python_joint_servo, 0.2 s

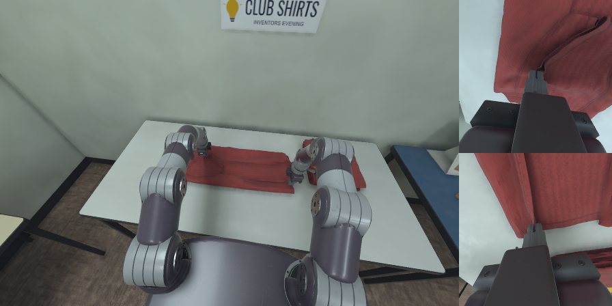R joints 7 60 18 70 0 32 -97, 532 -246 37, 0 0 -100, 100 0 0, 3. L joints 6 65 23 43 1 33 -89, 645 251 59, 25 2 -97, -96 -14 -25, 2. Torso joints 731. Base. Camera 21 12 842, 63 9 -77, 15 -99 0
right.servo_j([0.122, 1.044, 0.311, 1.229, 0.001, 0.553, -1.697])
right.gripper.move(0.003)
left.servo_j([0.109, 1.135, 0.406, 0.758, 0.012, 0.584, -1.549])
left.gripper.move(0.002)
torso.move(0.731)
base.move(0.000, 0.000, 0.000)

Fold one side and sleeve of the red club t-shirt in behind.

right.servo_j([0.122, 1.074, 0.300, 1.198, 0.001, 0.563, -1.696])
right.gripper.move(0.000)
left.servo_j([0.107, 1.256, 0.349, 0.661, 0.011, 0.583, -1.519])
